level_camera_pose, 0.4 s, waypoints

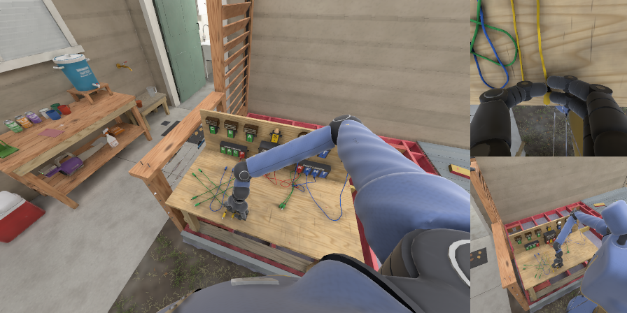R -3 878 394, -11 99 5, 88 12 -46, 1, tips 0 -14 159, 15 6 158, -15 12 160. Camera 911, 0 72 69, 100 0 0
R499719348489599505588512454001t500500500i500500500m500500500

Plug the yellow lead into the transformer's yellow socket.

R509711359494600507549509414000t500512492i500493496m500489494
